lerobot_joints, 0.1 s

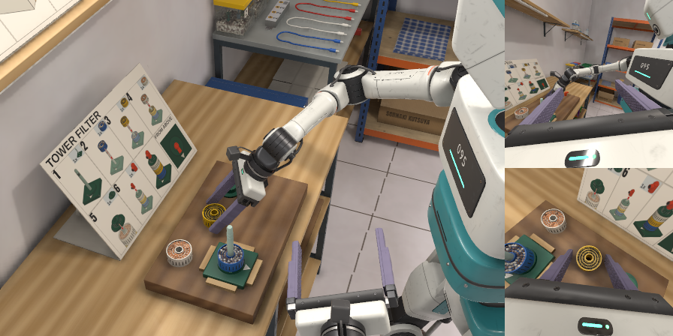R joints 59 38 -71 97 -141 67 51, 615 -160 858, 59 9 -81, 14 -99 0, 79. L joints 23 39 6 109 -51 88 -31, 379 157 1144, -7 -100 -7, -95 4 31, 128. Torso joints 366. Camera 518 733 1862, 0 -73 -69, -100 -1 1
{"right_j1.pos": 59.2, "right_j2.pos": 37.8, "right_j3.pos": -70.7, "right_j4.pos": 96.8, "right_j5.pos": -141.3, "right_j6.pos": 67.4, "right_j7.pos": 51.3, "right_grip.pos": 62, "left_j1.pos": 22.6, "left_j2.pos": 39.3, "left_j3.pos": 6.1, "left_j4.pos": 108.9, "left_j5.pos": -51.4, "left_j6.pos": 88.2, "left_j7.pos": -30.8, "left_grip.pos": 100, "t1.pos": 365.5}

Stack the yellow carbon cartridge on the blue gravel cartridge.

{"right_j1.pos": 59.1, "right_j2.pos": 37.8, "right_j3.pos": -70.7, "right_j4.pos": 96.9, "right_j5.pos": -141.4, "right_j6.pos": 67.4, "right_j7.pos": 51.4, "right_grip.pos": 31, "left_j1.pos": 22.7, "left_j2.pos": 39.3, "left_j3.pos": 6.1, "left_j4.pos": 108.9, "left_j5.pos": -51.4, "left_j6.pos": 88.2, "left_j7.pos": -30.8, "left_grip.pos": 100, "t1.pos": 365.5}
